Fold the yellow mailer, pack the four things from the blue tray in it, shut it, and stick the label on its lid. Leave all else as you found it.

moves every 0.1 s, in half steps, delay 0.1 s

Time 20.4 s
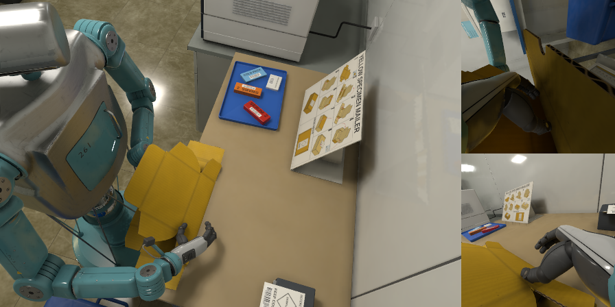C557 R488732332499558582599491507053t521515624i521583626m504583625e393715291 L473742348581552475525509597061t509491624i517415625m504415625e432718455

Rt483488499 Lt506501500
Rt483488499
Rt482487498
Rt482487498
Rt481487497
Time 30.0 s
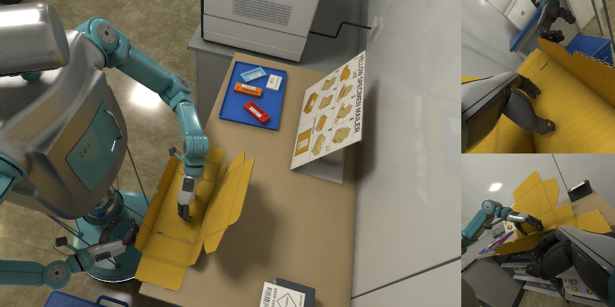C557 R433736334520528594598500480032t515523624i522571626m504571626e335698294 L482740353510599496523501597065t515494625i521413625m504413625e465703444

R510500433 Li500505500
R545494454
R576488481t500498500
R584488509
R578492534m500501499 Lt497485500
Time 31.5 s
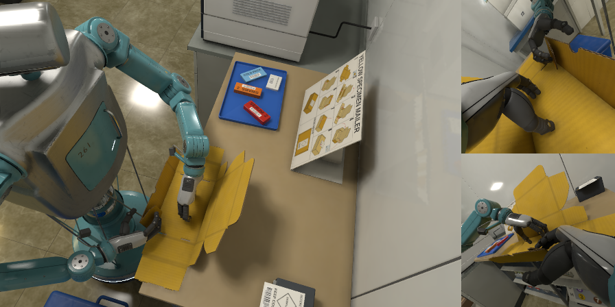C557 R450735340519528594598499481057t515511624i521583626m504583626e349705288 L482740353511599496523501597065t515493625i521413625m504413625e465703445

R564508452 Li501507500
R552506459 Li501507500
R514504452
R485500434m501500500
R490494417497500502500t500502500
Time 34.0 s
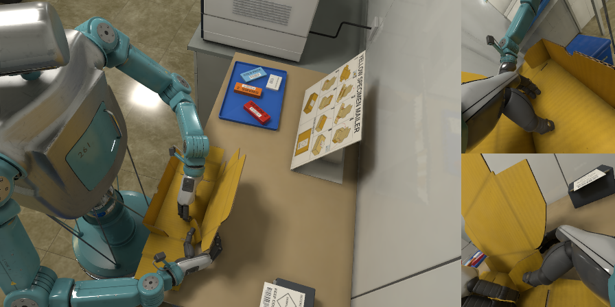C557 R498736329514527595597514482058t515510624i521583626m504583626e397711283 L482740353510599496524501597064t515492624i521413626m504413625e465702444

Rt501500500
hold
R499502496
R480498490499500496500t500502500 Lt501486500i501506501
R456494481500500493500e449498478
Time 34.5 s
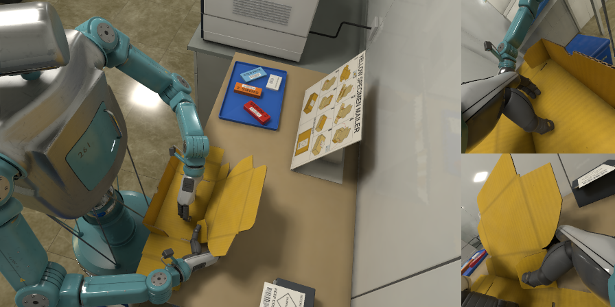C557 R499736329514528595597513482059t516509624i521583626m504583626e398711284 L482740353511599497524501597062t514492624i521415625m504413625e465702444

R440492480500500493500
R440494483 Li500505501
R448498491500500497500 Lt501486500
R461500492
R481502474 Li500504500
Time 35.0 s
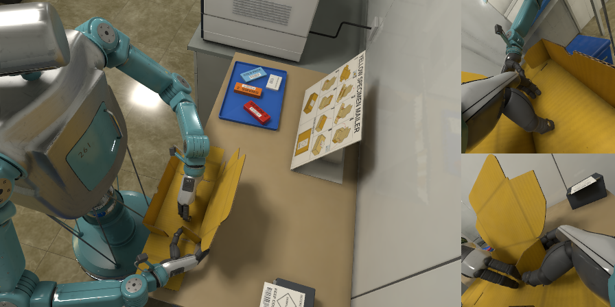C557 R484734326516528595598508481058t516511624i521585626m504583626e383710279 L482740353510599496524502597062t515492625i521416626m504413625e465703445

R495502454 Lt501487500i500503500
R494502439502502499500m500499499
R480500437499504496500 Lt502488499
R447490452497508490500 Li500502500
R425482474498510487500
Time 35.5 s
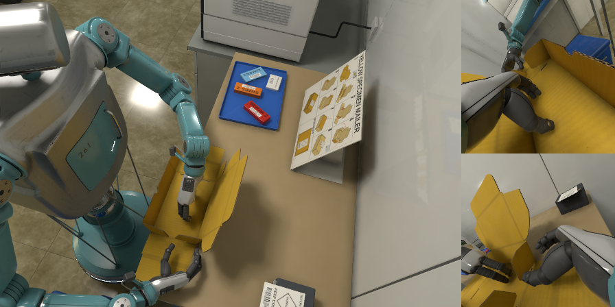C557 R477733312520528594597504478057t516511624i521583626m504583625e373708277 L482740353510599496524501597062t515492624i521415625m504413625e465702445

R446486488498508491500 Lt502488500i500501500
R482496496
Lt502489500
hold
Li500501501
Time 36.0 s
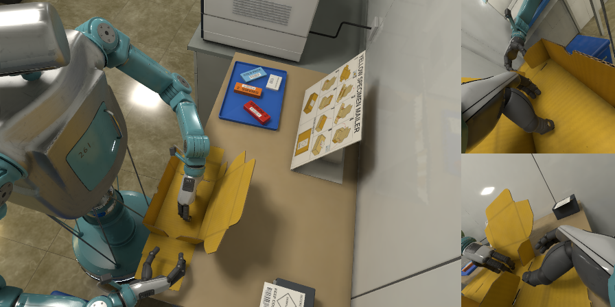C557 R470731310525528593597500474057t516511624i521583626m504583625e365706278 L482740353511599496524501597062t515492624i521415625m504413625e465702445

Lt502490501i500500501
R499486506502500496500t500494500i500506500m500506500
R491458514506500488500t500489500i500511500m500511500
R488446524508498481500t500484500i500516500m500516500 Li500499500
R494454532510498480500t500483499i500517499m500518500 Lt502491500
R504472542508500484500t500487498i500512498m500514500 Li500498500
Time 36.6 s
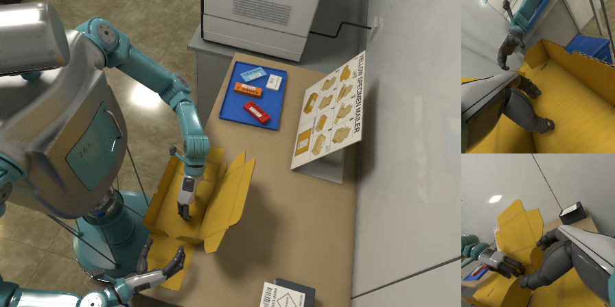C557 R467721315527520594596490475088t515495624i521599626m504598625e361708283 L482740353511599496524501597062t515492625i521415626m504413625e465702445

R515486554i500507499e506512518
R519500556 Lt503492500i500498500
R517510550 Li500498500
R512518533t500499500
R506524515 Lt503493500i500497500
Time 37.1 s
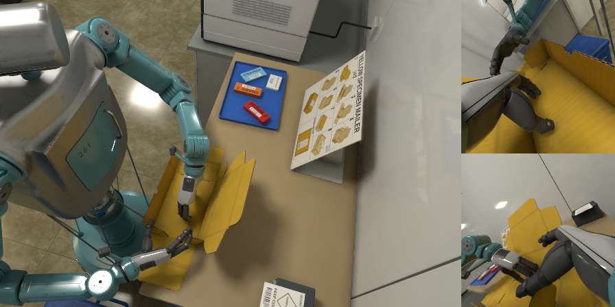C557 R470720328528517594596487474096t515488623i522606624m504606625e363710286 L482740353511599496525501597062t515491624i521415625m504413625e465702445

R504532502
R503536498
R503530498
R502524499m498499500 Lt503494501i500496501
Rt493499499m497499500
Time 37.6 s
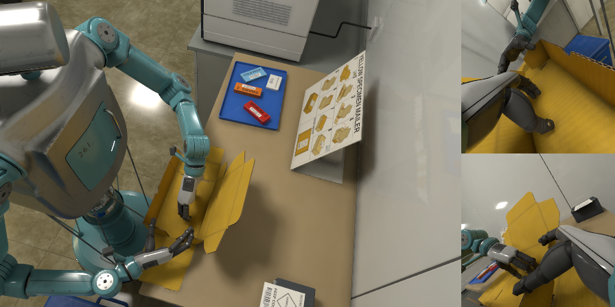C557 R471726329528517594596486474096t523489623i522606624m508607625e364713291 L482740353511599496525501597062t515491624i521415625m504413625e465702444

Rt490498499m496498501 Lt503495501
Rt488497499 Li500495500
Rt487496498
Rt485497498m495498501 Lt503495500
Rt485497497 Lt503496500i500494499
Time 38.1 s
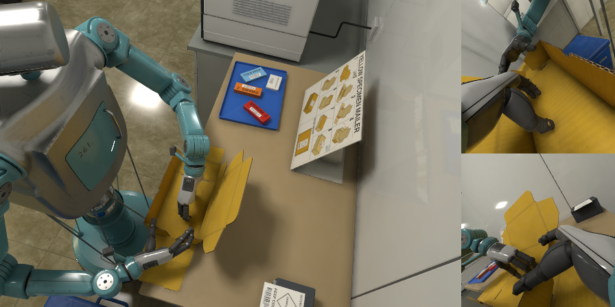C557 R471726329528517594596486474096t521489624i522606624m508607625e364713291 L482740353511599496525501597062t515491625i521415626m504413625e465702445

Rt485497497m494498500
Rt486496497m493498500
Rt485495496m493498500 Lt503497501i500494500
Rm493498500
Rt486494496m492498500
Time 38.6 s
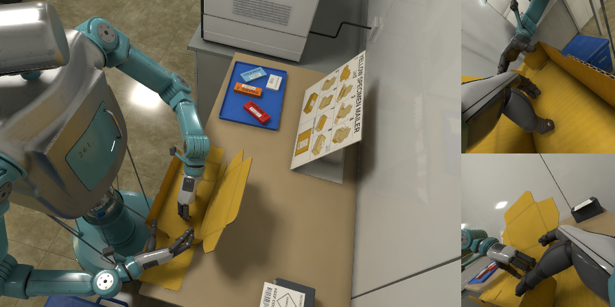C557 R471726329528517594596486474096t516490624i522606624m506606625e364713291 L482740353511599496525501597062t515491624i521414625m504413625e465702444

Lt503498501
Rt488495496m492498500 L503502498500500500500i500494500
hold
Rt487496497m493498501 Lt501500500i500497500
Rt490497498 Lt498502500i500503500
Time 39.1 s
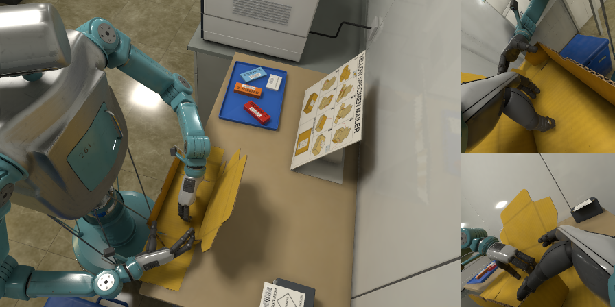C557 R471727329528518594596485474096t505485620i522606624m504607625e364713291 L483740353511599497525500597064t517490625i521408625m504413625e465702444

Rt501499500m494498501 L501504502t498502499i500505500
Rt505501501 Lt498503499
Rt507502502 L502500499500500500500
Rt509503502 Lt498503500
Rt507503502m495497501 Lt499501500
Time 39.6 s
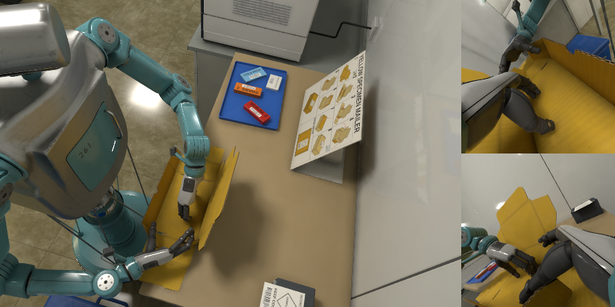C557 R471726329529518594595484474096t510486622i522606624m503607625e364714292 L482740353511599497525500597065t515493624i521413625m504413625e465702444

Rt506502501 L500502500
Rm496497500 Lt500499500
R498512501t501511502i500490502m500493500 Lt501502500i500498500m500497500
R500514500t500516501i500484501m501489499
R500516500t499516501i500485501m500488500 Lm500498500
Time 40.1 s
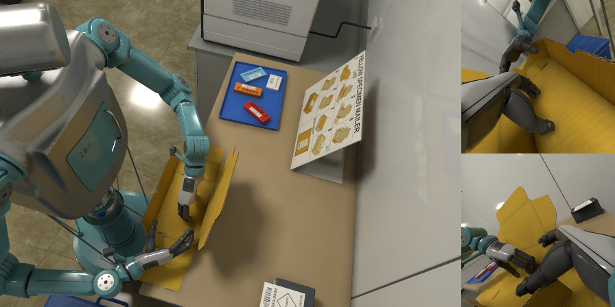C557 R471727329529518594595484474094t516493624i522601625m505604625e364714292 L482740353511599497525501597067t515494624i521412625m504412625e465702444

R498518501t499512500i500489500m498488500 Lt500501500
R498518501t499511500i500489500m497487501
R498518501t500507500i500489500m496488501
R501518502t500506500i500496500m496488500
R501520502t500499500m496494500
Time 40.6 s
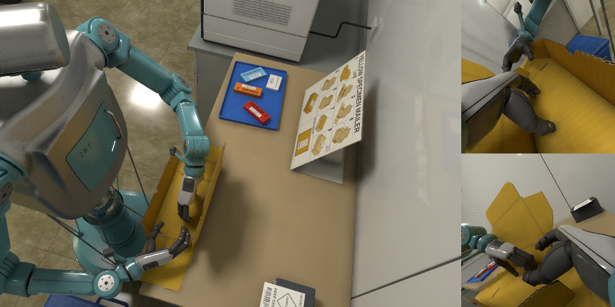C557 R471728329529517594595484474055t516512625i521580625m508585625e364714293 L482740353511599497525501597069t515496624i521411625m504411625e465702444

Rt500513498i499492499 L501494504500500503500
R502518499503498508500t501526495i499482497m496496499 L497478512498498504500
Rt503537490i499475495m496491498 L500462533498486511500
Rt502524494i500485497m496490498 L507448560501470524500
Rt500503500i500499500 L516446591504458535500
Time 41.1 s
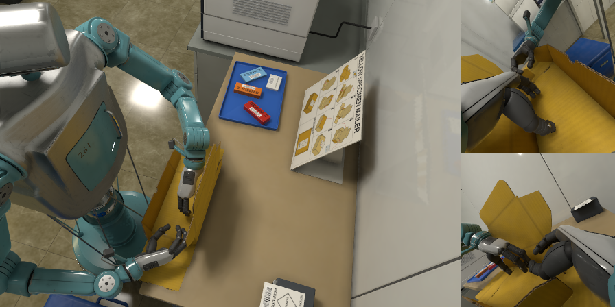C557 R471728329528517594595483474009t518544617i521559622m508577624e364714294 L482732360502600496514503599069t515496624i521411625m504411625e465701451

Rt498486505i500510503m496497501 L522454616504454539500
Rt498481506i500512503m496499501 L524468619500454540500
Rt499484504i500510502m496501501 L526484605494452542500
Rt499488502i500507501 L529500588486452545500
Rt500492501i500505501m496500501 L528508577481450544500
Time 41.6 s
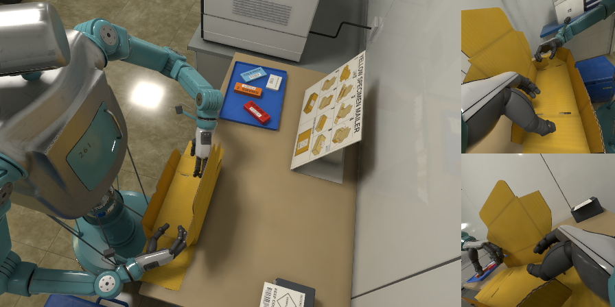C557 R471728329528517594595483475035t516525624i521572625m508578625e365714294 L486724388468594486469504595069t515496624i521411625m504411625e456695476

Rt500494500i500504500 L526512568478450544500
Rt500495500i500503500m496500500 L524516562476450545500
Ri500503500 L525518554475448544500
Rt500497500 L525518544475444536500
L539518528476442528500
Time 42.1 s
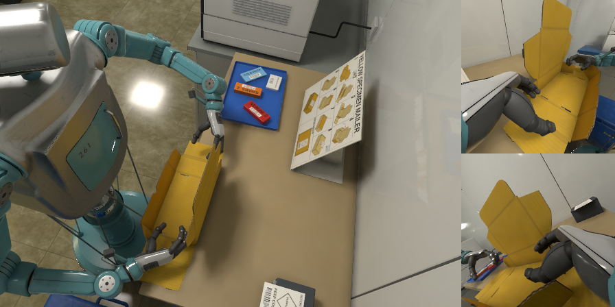C557 R471729329528517594595483475044t515518624i521576625m509579625e364714294 L492727402452569445426503567069t515496624i521411625m504411625e441694489

Ri500502500 L565518514476438521500
L591518494482446513500
Rt500499500 L608518474498464504500
L606514455508480497500
L589512446511492494500
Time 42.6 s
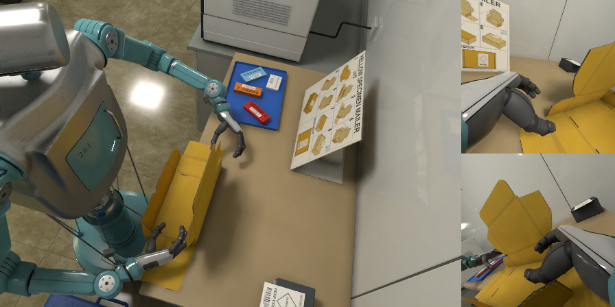C557 R471729329528517594595483474046t515517624i521577625m509579625e364714294 L513730400472557423406500534069t515496624i521411625m504411625e440700484

L552514436500498500500
L509518426476500508500
L476522441458500514500
L458524474452500516500
L443520490463500510500
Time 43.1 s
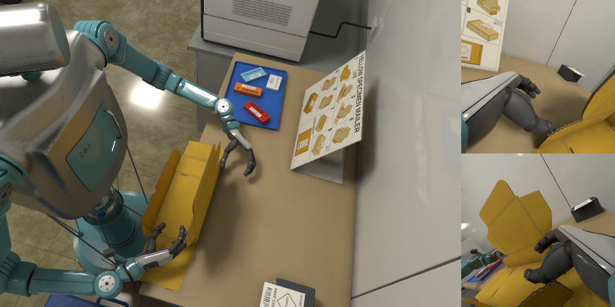C557 R471729329528517594595483474047t515517624i521577625m509579625e364714294 L517734385470535411405500532069t515495624i521411625m504411625e444710465

L425516484482500503500
L430510460496500501500
Rt500498501i500501500m496499501 L453504430
Rm495498501 L484500419
L504500449
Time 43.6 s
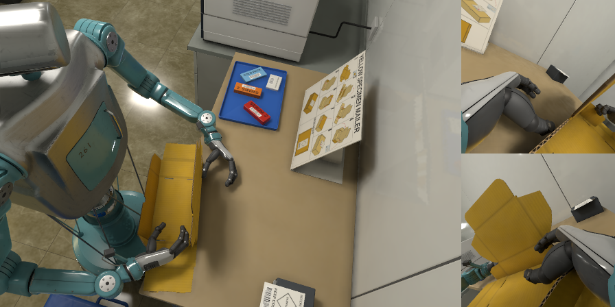C557 R471729329528518594595483475049t515515624i521578625m509581625e365714294 L503736374470528409405501532069t515495624i521411625m504411625e433714463

Rm494497500
Rm494496500 L503500500
Rm494496500
Rm494496499
R502502499500500500500m493496499
